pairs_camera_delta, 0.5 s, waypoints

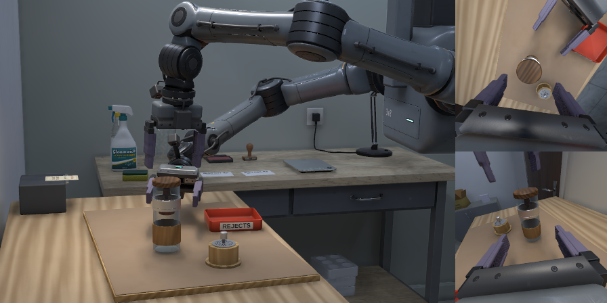R -125 105 1545, -7 41 -91, -100 -7 4, 94. L -113 20 1419, -9 97 23, 91 -1 41, 94. Base. Camera 1544, 1 -98 -19

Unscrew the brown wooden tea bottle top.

R: position x=-3 y=+24 z=-28 rotation rx=-3.6 ry=-1.7 rz=-2.7 | L: position x=-15 y=+5 z=+11 rotation rx=-2.5 ry=+3.3 rz=-3.5 | base forward=+0 left=+0 turn_left=+0.0
